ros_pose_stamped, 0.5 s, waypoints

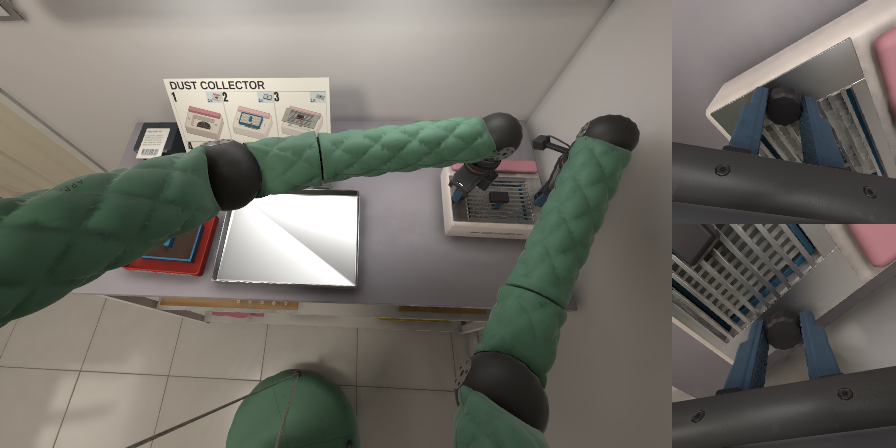R 940 -309 98, -1 0 -100, 100 -8 0, 28. L 859 -131 99, 0 0 -100, 95 -31 0, 28. Base. Camera 383 -76 775, 34 25 -91, 49 -87 -6
right_pose: {position: {x: 0.9404, y: -0.3091, z: 0.0984}, orientation: {x: -0.733, y: -0.680, z: 0.003, w: 0.000}}
right_gripper: {position: 0.0282}
left_pose: {position: {x: 0.8586, y: -0.1309, z: 0.0989}, orientation: {x: 0.809, y: 0.588, z: -0.002, w: 0.001}}
left_gripper: {position: 0.0282}
base: {forward: 0.0000, left: 0.0000, turn_left: 0.000}

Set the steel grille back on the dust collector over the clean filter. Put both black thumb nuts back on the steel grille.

right_pose: {position: {x: 0.9414, y: -0.3079, z: 0.0983}, orientation: {x: -0.984, y: -0.177, z: 0.000, w: -0.002}}
right_gripper: {position: 0.0184}
left_pose: {position: {x: 0.8598, y: -0.1310, z: 0.0979}, orientation: {x: 0.998, y: 0.062, z: 0.001, w: 0.003}}
left_gripper: {position: 0.0186}
base: {forward: 0.0001, left: 0.0001, turn_left: 0.000}
